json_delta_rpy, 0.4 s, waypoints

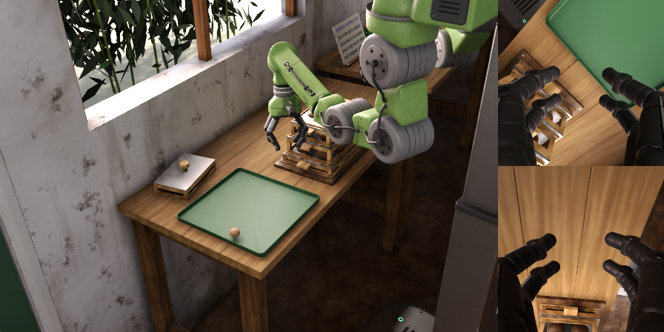R 550 -533 130, 0 0 -100, -96 -27 0, 54, tips 18 -35 147, 18 35 146, -18 35 147, -18 -35 146. L 476 81 164, -9 6 -99, 58 81 0, 46, tips 18 31 147, 18 -31 147, -18 -31 146, -18 31 147. Base. Camera -416 1125 960, 60 -59 -54, -73 -69 -5

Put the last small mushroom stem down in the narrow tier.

{"right": {"position": {"x": -0.1, "y": 0.2, "z": 0.3}, "rotation": {"roll": -0.2, "pitch": 0.0, "yaw": 0.0}, "thumb": {"thumb_x": 0.0, "thumb_y": 0.3, "thumb_z": -0.3}, "index": {"index_x": 0.0, "index_y": 0.5, "index_z": -0.6}, "middle": {"middle_x": 0.0, "middle_y": 0.3, "middle_z": -0.3}, "ring": {"ring_x": 0.0, "ring_y": 0.1, "ring_z": -0.1}}, "left": {"position": {"x": -26.0, "y": 141.0, "z": -50.7}, "rotation": {"roll": 0.3, "pitch": 0.3, "yaw": -10.3}, "thumb": {"thumb_x": 0.0, "thumb_y": 0.1, "thumb_z": 0.0}, "index": {"index_x": 0.0, "index_y": 0.3, "index_z": 0.0}, "middle": {"middle_x": 0.0, "middle_y": -0.2, "middle_z": 0.0}, "ring": {"ring_x": 0.0, "ring_y": 0.2, "ring_z": 0.0}}, "base": {"forward": 0.0, "left": 0.1, "turn_left": 0.0}}
